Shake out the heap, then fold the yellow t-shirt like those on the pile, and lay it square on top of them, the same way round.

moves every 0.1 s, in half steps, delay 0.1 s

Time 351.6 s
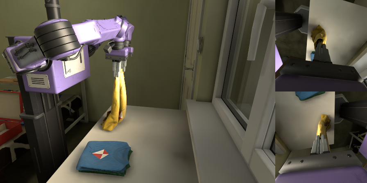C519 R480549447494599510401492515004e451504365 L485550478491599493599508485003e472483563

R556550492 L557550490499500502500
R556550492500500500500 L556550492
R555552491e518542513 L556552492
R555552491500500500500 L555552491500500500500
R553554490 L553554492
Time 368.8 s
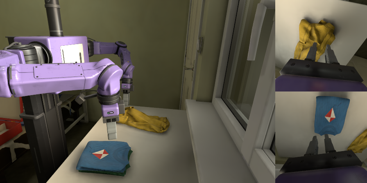C519 R482581374501600508478492597025e404521336 L487603489496597476518524595031e471526581

R551516567501470498500 L545494487502536492500e522500478
R559518577500464496500 L553494485501542491500e523506474
R561522581500462496500e591510527 L557494483502546489500
R560522583500462496500e589512530 L559496484502546489500
R558524582500462496500e586520535 L557496483502546489500e528502465
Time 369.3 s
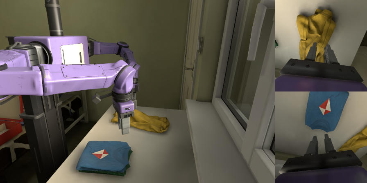C519 R492585389501600509456492590025e421523340 L496602487496598479545521587031e475527576

R559524580500462496500 L560496482502546489500
R561524578500462496500 L560496482502546489500
R559528577501462494500 L558500481502546489500
R560528575501462494500 L560498482502546489500
R558530574501462494500e569526553 L561498480502546489500
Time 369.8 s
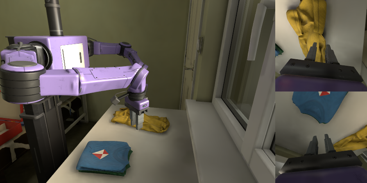C519 R504590404501600510434494575025e437526348 L508602483496598481571516568031e481526569

R559530573500462496500e569530560 L561498480500546488500
R557530572500462496500 L559500479502546489500
R558530570500462496500 L561500480502546489500
R557532569500462496500 L561502480502546489500
R558534567500464496500 L559506479502546492500e520516454
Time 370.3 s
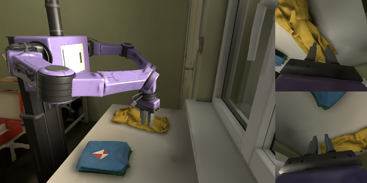C519 R516596418501599510417495555025e450531361 L520602479497599483590510543031e485527561

R556536566500466496500 L560512478502546492500e521520450
R554538565500466496500 L559518475504546493500e519526444
R555538563499466495500 L562522474505546491500
R556540562499466495500 L560528473505546491500
R555542561500468496500e533532589 L563530472503548490500
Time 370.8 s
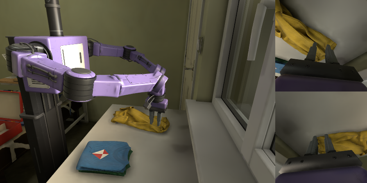C519 R527603431501599510406497534025e460536377 L533605474497599487599505512031e489531550

R552542557500468496500 L560532473502546492500
R546538548500472496500 L554528476502540492500
R536530538500478496500 L542522481503530495500
R522520522500486496500 L526514488503520495500
hold
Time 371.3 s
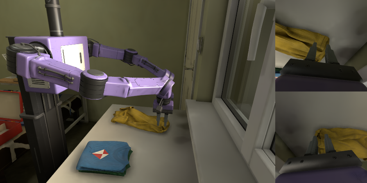C519 R535610441501599511401499516025e464540392 L542611470497599489599501486031e491535538

hold
hold
hold
R503510499 L504508498
R504518500 L509518493
R503526502 L507526492
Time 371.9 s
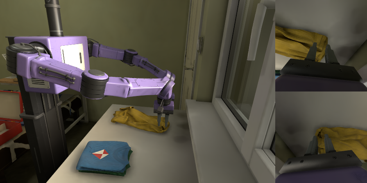C519 R536611441502599511401500515025e464541394 L543611470498599490599500485031e491536536

R502530501 L506528494
R502530501 L502530497
R500530500 L500530500
R500520500
L500512500
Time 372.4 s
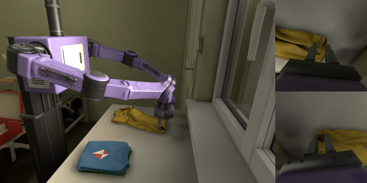C519 R536617441502599511401500515025e464543396 L544617469498599490599500485031e491539534

R500504500
hold
hold
hold
R500500500500500500490 L495500501500500500490
R500500500500500500490 L487500502500500500490
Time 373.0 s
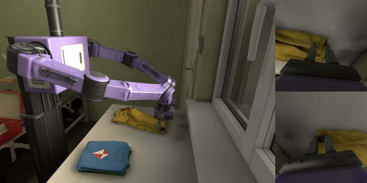C519 R537618441502599511401500515025e464543396 L544618469498599490599500485031e491539534

R500500500500500500490 L485500502500500500490e497502517
R500500500500500500492 L485498502500500500490e497504517
R500500500500500500493 L489500503500500500490
L493500500500500500495
L497500501500500500495
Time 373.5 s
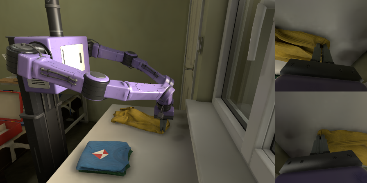C519 R537618441502599511401500515004e464543396 L542618469499599490599500485003e491539536

hold
hold
R498490496498494499500 L499490502500506500500
R497478493498486499500 L499480506498512499500
R494470490498482499500 L498472508498518499500
R494466490499480497500e499496478 L498468511499520497500
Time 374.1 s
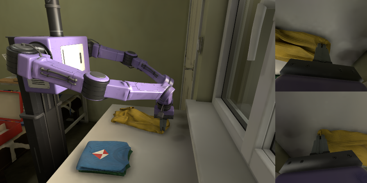C519 R536616441502599510401500511004e464542395 L541617470498599490598500481003e491538538

R496466488501480498500e495494476 L498466511499522497500
R494470490501480498500 L498468511499520497500
R496478491 L498478508500514500500
R498486496500492500500
hold
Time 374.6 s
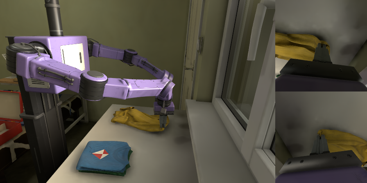C519 R535610439502599511400502499004e463541391 L541611472498599489595498469003e491535541

hold
hold
R500494500499492497500 L499492502501508498500
R498488499499484497500 L499486506500514496500
R495476497499470495500 L496474511499526495500e498492522
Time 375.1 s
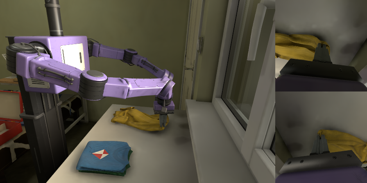C519 R535609439502599510400502495004e463540390 L541610472499599490594498465003e491535541

R490464497497460493495 L494464515500534493500e496490530
R488454497498454492500 L490454517500538493500e493490535
R483448497496452491500 L485446517501540491500
R479444499496452491500 L482442519501542491500
R477442500496450491500e491484464 L478440517501542491500
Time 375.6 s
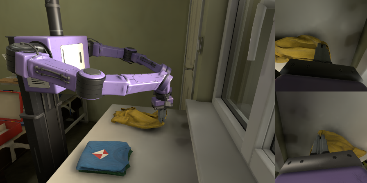C519 R533601438504599509406507466003e463537385 L539601475502599490582493443003e490532548

R474438501498450492500 L476436516500542493500
R474434501498450492500 L475434515500542493500
R471428501496452491500 L472428516501542491500
R467424501494452490500e488472465 L467422515502540489500
R460418504493452489500e491468469 L461416514503540488500
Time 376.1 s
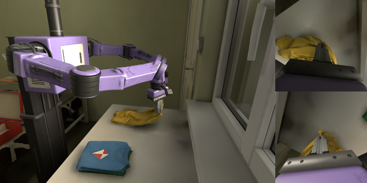C519 R528588438508599509423512437003e461532377 L534588478505599489562488422003e488526556

R456412504493450489500e487470467 L456412516503538488500
R451406508493450489500e490460471 L451406515503538488500
R447402508493452489500e486460468 L449402519503538488500
R441396509493452489500e487454471 L444398520503538488500
R438394510491452488500e488452474 L441394521503540488500
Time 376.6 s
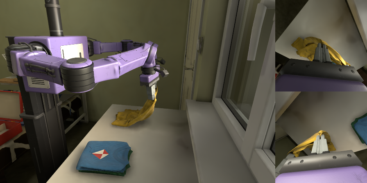C519 R518569440514599508450514415003e458525371 L524569482511599488538485409003e484519564

R436394510490452489500e486450477 L438396519504540489500e476464537
R433396511490452489500e486448480 L436396518504538489500e476464532
R431398510492456490500e485448482 L433398518504534489500e475464530
R431400510491458488500 L431398517503530488500
R427400510491462488500 L429400518504528486500
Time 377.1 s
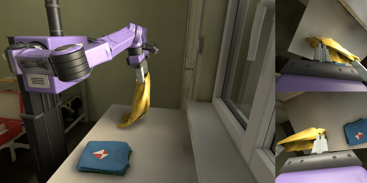C519 R505548442520598507480511403003e455515366 L512548485517598487513485402003e478511571

R421400511489464487500 L424400518505526487500
R417398511488464488500e479434492 L418400516505526487500
R414400511488466488500e477432496 L414398516505526487500
R411398512488466488500e476432497 L409400516504526486500
R409402511488466488500 L409400516504524486500
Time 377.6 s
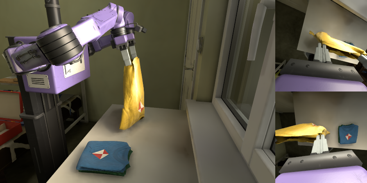C519 R489529444528596506505504400003e450502364 L496528489524596486493487401003e472502575

R419414510490470489500 L420414513504520489500
R434432509492476493500 L436432510503516490500
R457456505 L459458506
R479478504498492499500 L480478502
L493492500
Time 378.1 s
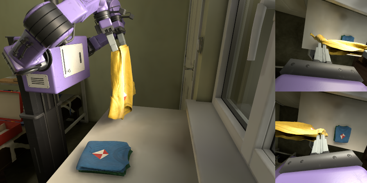C519 R477516445532595506520499402003e446492364 L484516491529594485482490402003e468495577

hold
hold
hold
hold
hold
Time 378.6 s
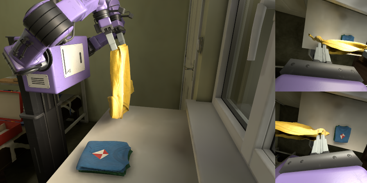C519 R477516445532595506521499402003e446492364 L484516491529595485482490402003e468494577

hold
hold
hold
hold
hold
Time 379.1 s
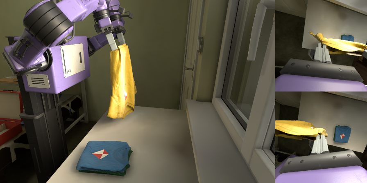C519 R477516445532595506521499402003e446492364 L484516491529595485482490402003e468494577

hold
hold
hold
hold
hold
